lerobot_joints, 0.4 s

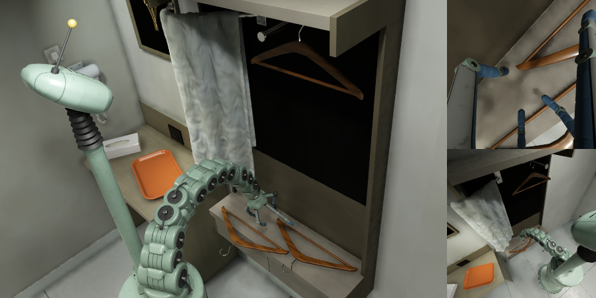R joints -51 24 9 16 -19 7 -143, 547 400 79, 32 16 -93, -92 -19 -35, 83, tips 0 -48 192, 137 -44 167, 28 38 192, -28 38 192, -137 -44 167. Torso joints 200. Camera 86 -889 1503, 19 78 -59, 93 -34 -15
{"j1.pos": -51.0, "j2.pos": 24.1, "j3.pos": 9.2, "j4.pos": 16.1, "j5.pos": -19.4, "j6.pos": 7.5, "j7.pos": -143.4, "grip.pos": 45, "thumb_x.pos": 0.0, "thumb_y.pos": -48.0, "thumb_z.pos": 191.6, "index_x.pos": 136.8, "index_y.pos": -44.4, "index_z.pos": 167.1, "middle_x.pos": 27.8, "middle_y.pos": 38.3, "middle_z.pos": 191.6, "ring_x.pos": -27.8, "ring_y.pos": 38.3, "ring_z.pos": 191.6, "little_x.pos": -136.8, "little_y.pos": -44.5, "little_z.pos": 167.1, "t1.pos": 199.8}

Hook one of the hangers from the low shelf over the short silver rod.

{"j1.pos": -55.8, "j2.pos": 23.9, "j3.pos": 7.6, "j4.pos": 15.5, "j5.pos": -8.2, "j6.pos": 13.0, "j7.pos": -138.6, "grip.pos": 45, "thumb_x.pos": 0.0, "thumb_y.pos": -48.2, "thumb_z.pos": 191.6, "index_x.pos": 139.5, "index_y.pos": -45.7, "index_z.pos": 164.2, "middle_x.pos": 27.5, "middle_y.pos": 37.8, "middle_z.pos": 191.6, "ring_x.pos": -27.5, "ring_y.pos": 37.8, "ring_z.pos": 191.6, "little_x.pos": -139.5, "little_y.pos": -45.7, "little_z.pos": 164.2, "t1.pos": 199.8}
